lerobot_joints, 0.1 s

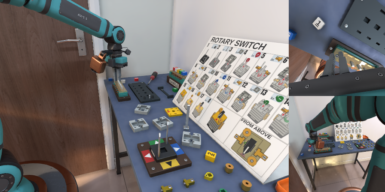R joints -39 1 112 0 66 170, 510 368 832, 0 0 -100, 76 -65 0, 11. Camera 488 -516 1119, 17 90 -40, 98 -19 0
{"j1.pos": -39.3, "j2.pos": 1.1, "j3.pos": 112.3, "j4.pos": 0.1, "j5.pos": 66.4, "j6.pos": 169.8, "grip.pos": 10}

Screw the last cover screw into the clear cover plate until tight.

{"j1.pos": -39.3, "j2.pos": 0.6, "j3.pos": 111.0, "j4.pos": 0.1, "j5.pos": 68.2, "j6.pos": 169.1, "grip.pos": 10}
